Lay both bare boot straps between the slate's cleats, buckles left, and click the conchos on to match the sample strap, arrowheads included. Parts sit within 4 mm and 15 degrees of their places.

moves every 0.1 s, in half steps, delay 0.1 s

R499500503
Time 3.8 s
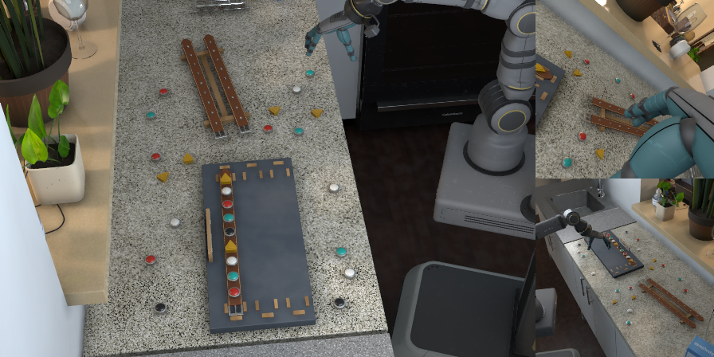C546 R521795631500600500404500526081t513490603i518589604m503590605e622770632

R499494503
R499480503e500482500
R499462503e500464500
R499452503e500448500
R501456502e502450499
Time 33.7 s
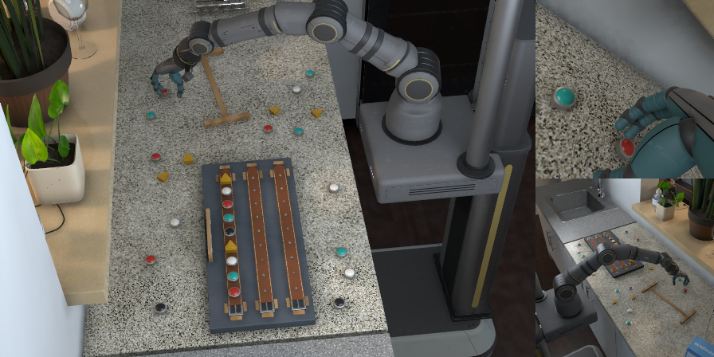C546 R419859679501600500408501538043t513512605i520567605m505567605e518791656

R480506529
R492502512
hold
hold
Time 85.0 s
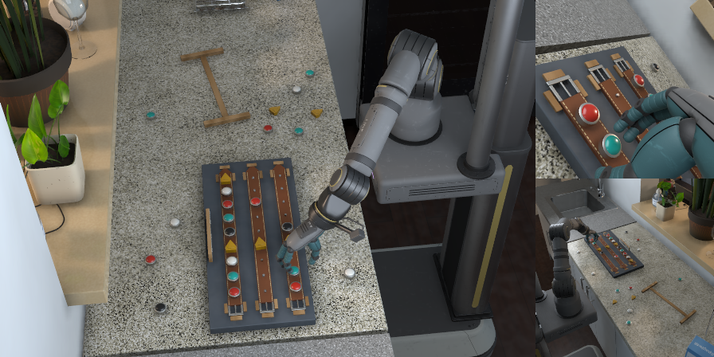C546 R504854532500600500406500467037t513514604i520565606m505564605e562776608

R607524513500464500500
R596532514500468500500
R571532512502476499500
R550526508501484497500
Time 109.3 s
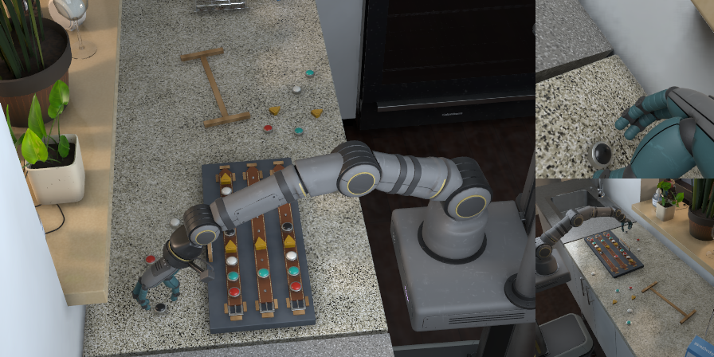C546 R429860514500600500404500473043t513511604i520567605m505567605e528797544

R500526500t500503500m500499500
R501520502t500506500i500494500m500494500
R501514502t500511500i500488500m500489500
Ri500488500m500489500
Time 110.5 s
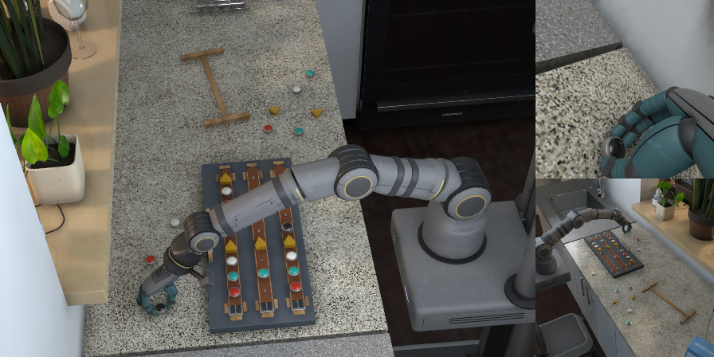C546 R429866513500600500404500473019t513524604i520556605m506556605e527800544

R505486506
R515472515500498500500
R535452535
R555440554500494500500
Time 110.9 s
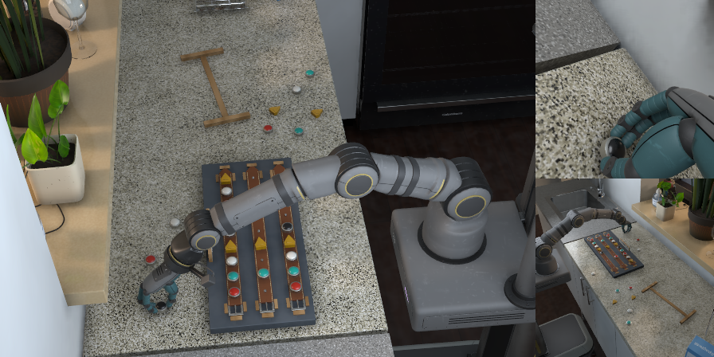C546 R430864514500600500404500473018t513524604i520555605m506555605e527798545

R573430570500494500500
R583430577500492500500
R590448584499490498500
R596472591499490498500
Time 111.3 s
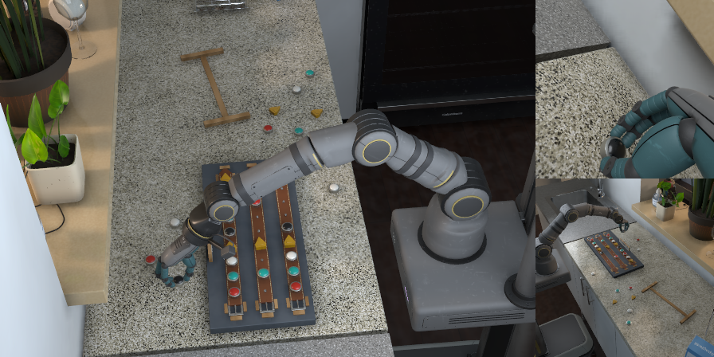C546 R441853525499600500405499470018t513524604i520555605m506555605e537782553

R600492595499490498500
R602498595499490498500
R602506595501490497500
R601512593501490497500
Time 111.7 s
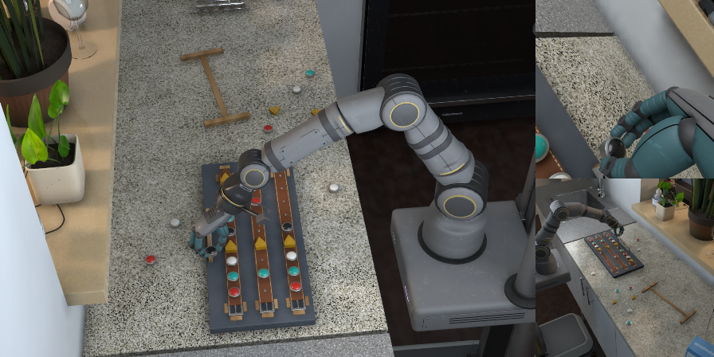C546 R457850540499600499407499464018t513524604i520555605m506555605e551770564

R595520589499490498500
R585526582499490498500
R565528563
R543528542
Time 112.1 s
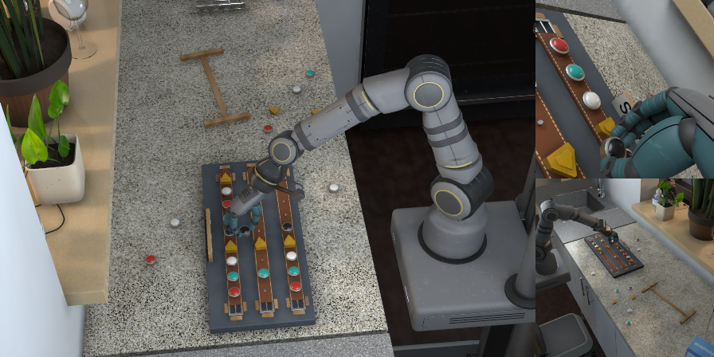C546 R474853556500600500409499459018t513524604i520555605m506555605e564765570

R522520521499498498500
hold
hold
hold
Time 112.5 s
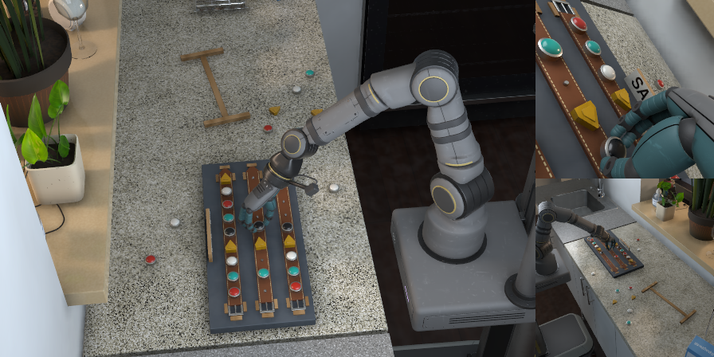C546 R480857561500600499410500457018t513524604i520555605m506555605e566765573

hold
R497504499502500499500
R497508499
R497512497
R497510499
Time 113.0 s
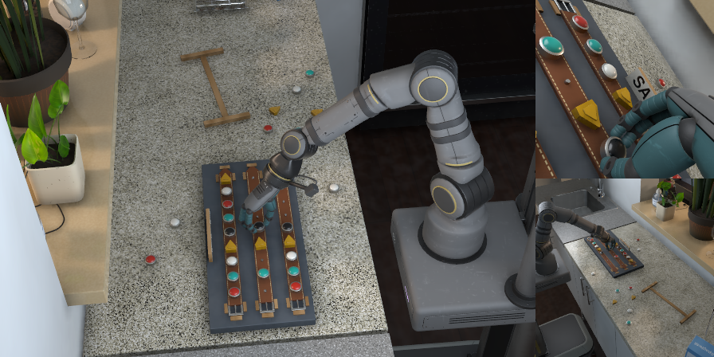C546 R480857561501600500410501457018t513524604i520555605m506555605e566765573

R498508501
R498508501501500502500
hold
hold
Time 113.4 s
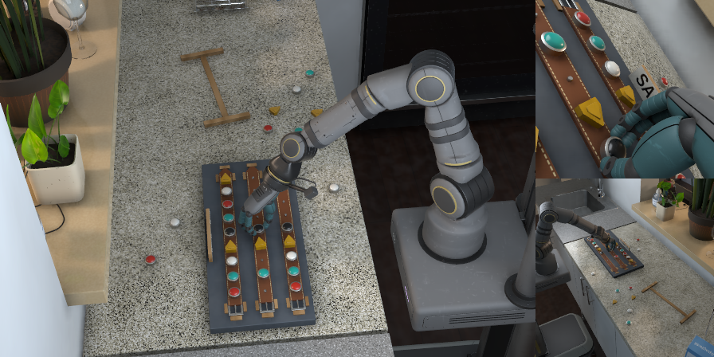C546 R480859561500600500410500457018t513524604i520555605m506555605e565766574

hold
Rt501509498i500496499m499496499
R500498500t500503500i500498500m500498500
Rt500499500i500501500m500501500
Rt500499500i500501500
Rt500499500i500502500m500502500
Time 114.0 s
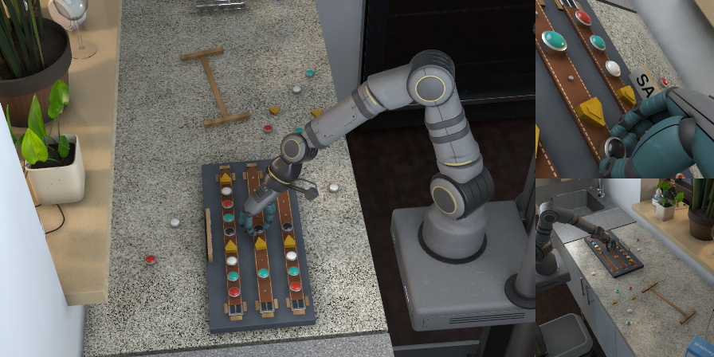C546 R480859561500600501410500457020t513523605i520555605m506556605e565766574

Rt500498500i500503500m500503500
Rt500495500i500505500m500505500
Rt500495500
R499496503t500497500m500502500
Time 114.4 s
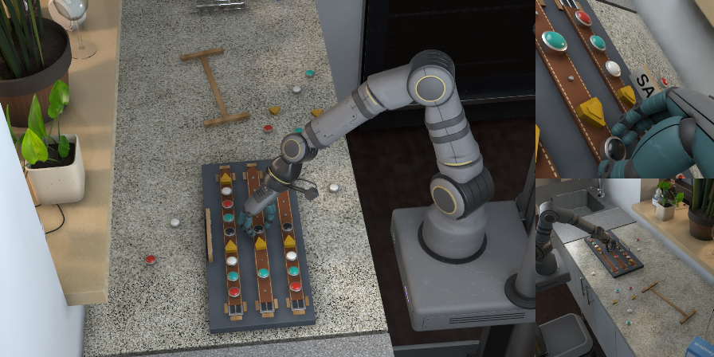C546 R480859561500600501410500457026t513520605i520559605m506559605e565766574

R501480508t500496500i500503500m500503500
R506466524500504500500i500503500m500503500
R517462554500510500500t500496500i500504500m500504500
R527470584500516500500
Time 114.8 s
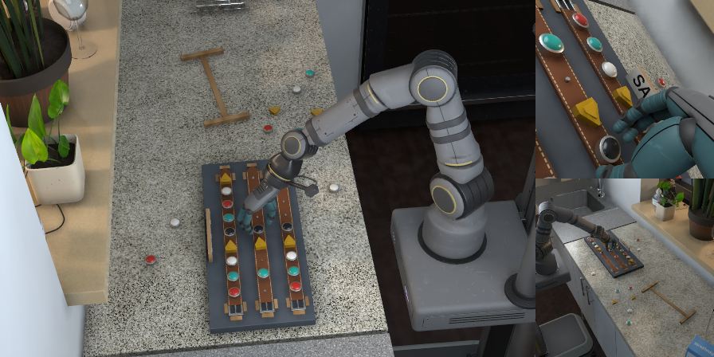C546 R480856562500600500410500457035t512515605i520563605m506563605e567765572

R537484611500522500500t500497500i500503500m500503500
R540496624500524500500
R543502630499526498500
R543504630499526498500
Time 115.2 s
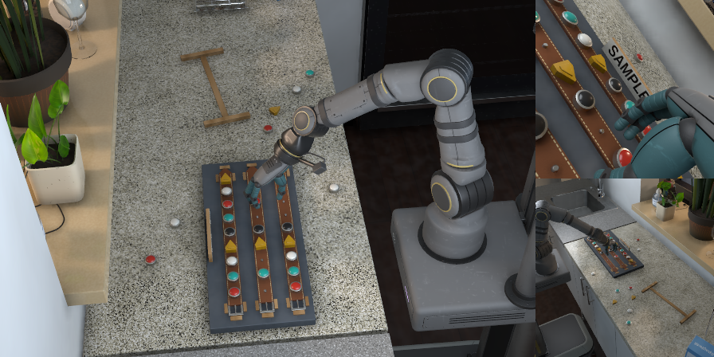C546 R485853579499600501405500468042t512512605i520567605m506567605e572763571

R543506630500526500500
R543510630500524500500
R543512630502524499500
R543512630502526499500
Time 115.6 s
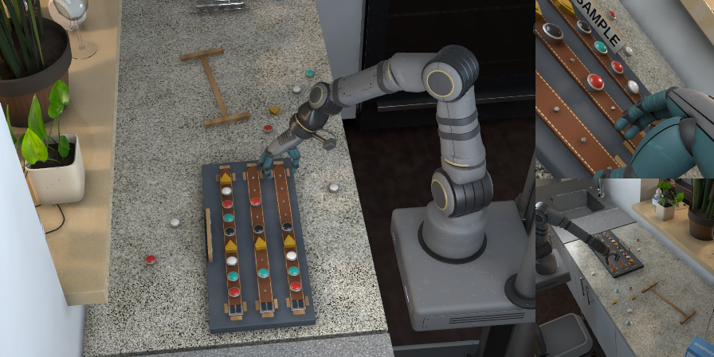C546 R493854601500600500402499483043t512512605i520567605m506567605e574764575

R543512630502526499500
R543510630500526500500
R545512629500526500500
R543512630500526500500
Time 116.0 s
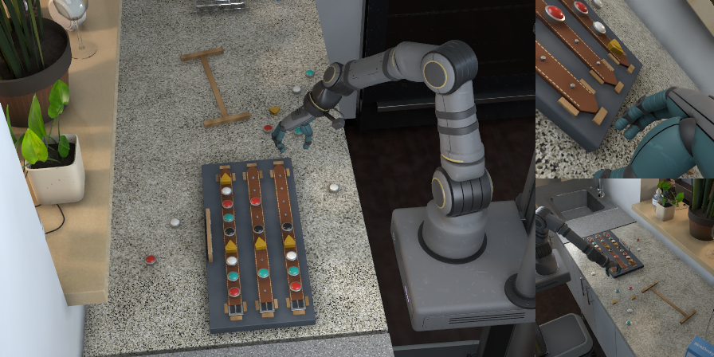C546 R500856621500600500400500496043t512512605i520567605m506567605e575766583

R543512630502526499500
R541510626502524499500
R541510620502524499500
R538510608502522499500
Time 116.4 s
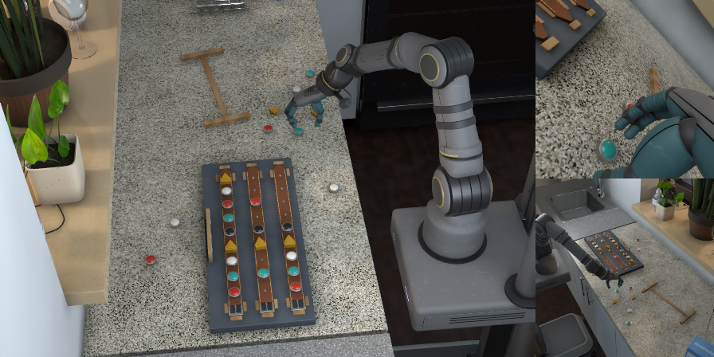C546 R508858646500600500401500513043t512512605i520567605m506567605e575771592

R528510582502516499500
R516508556500512500500
R508504527
R502502510
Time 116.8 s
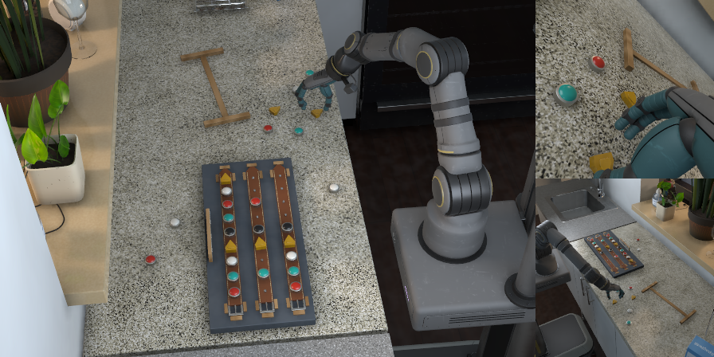C546 R514860662500600500403500523043t512512605i520567605m506567605e574776599

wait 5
R497500499
hold
hold
R497500499
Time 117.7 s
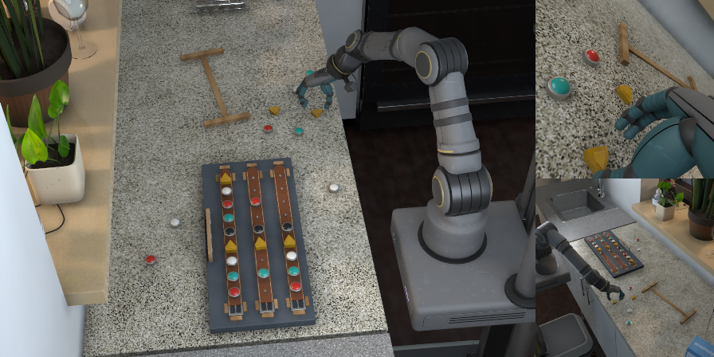C546 R514860663500600500403500525043t512512605i520567605m506567605e574777600

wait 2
R500510496
R504520494503500501500t500501500i500499500m500499500
R504528494
R501528497t500504500i500497500m500497500
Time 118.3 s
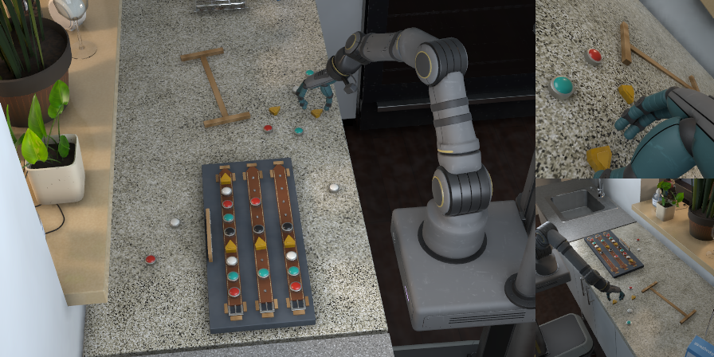C546 R514861663500600500403500525042t512512605i520567605m506567605e575777600

R500522500t500509500i500492500m500492500
R498516501t500512500i500488500m500488500
Rt500511500i500488500m500488500
Rt500502500i500499500m500499500
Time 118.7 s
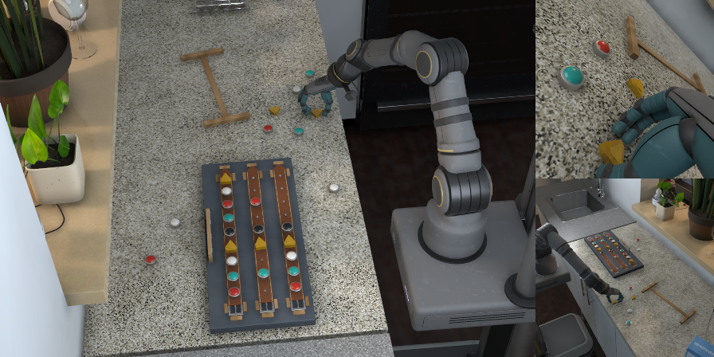C546 R514866663500600501403499525027t512520605i520559605m506559605e575778601

Rt501508498i499497499m500498499
Rt501514496i499495498m499495498
R497502499t502516496i499493499m499493498
R497500497500498500500t501513497i499494499
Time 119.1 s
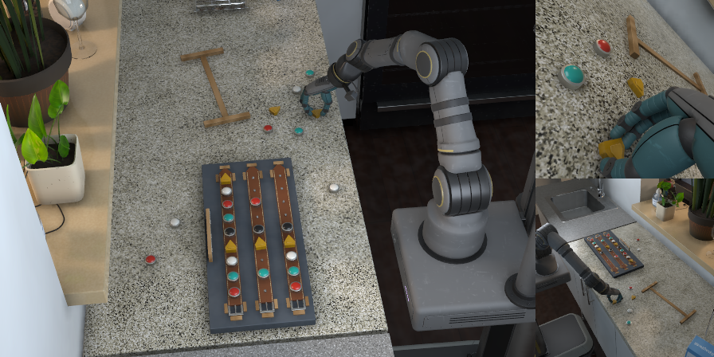C546 R514866663500600501403500525017t513525604i520554605m505555605e575778601

R496490491500496500500t501512497m500494498
R492478482500492500500m500493497
R484466459500482500500
R476464436500470500500
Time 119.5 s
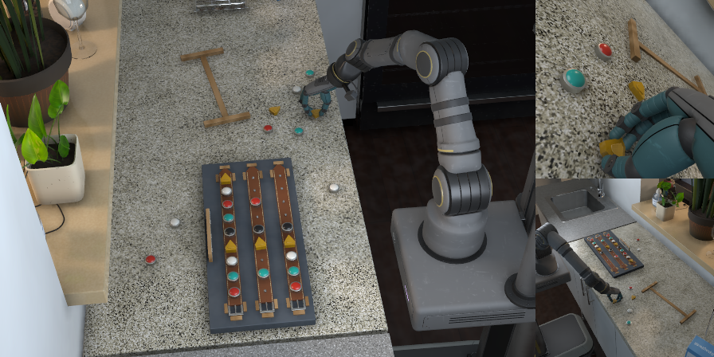C546 R514864662500600501403500523015t513526604i520553605m505554605e575778601

R467470416500460500500e506478475
R464480409499456498500e504482479
R462488405499454498500
R462490405499456498500
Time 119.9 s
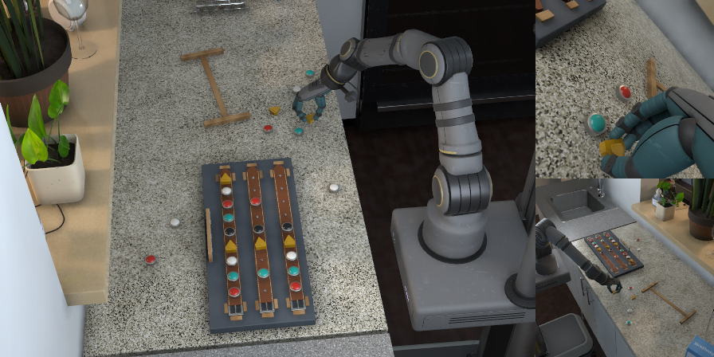C546 R510860651500600501400499506015t513526604i520553605m505554605e576774596

R464492404498456501500
R462490405498456501500
R464492404500454500500
R462492405499454498500
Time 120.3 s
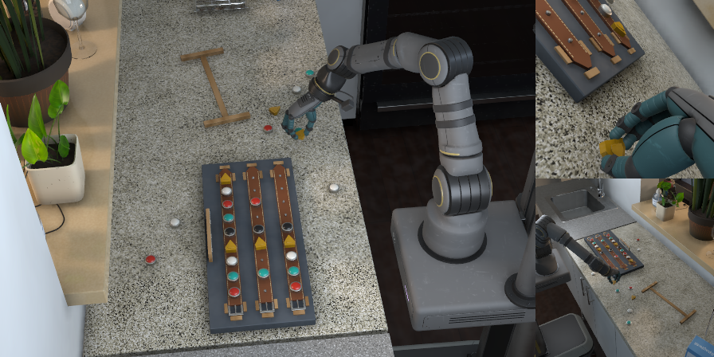C546 R503858633500600501403500476015t513526604i520553605m505554605e575772593

R464492404499454498500
R462492405499456498500
R463494407500456500500
R465498413500458500500t500511496m500494498
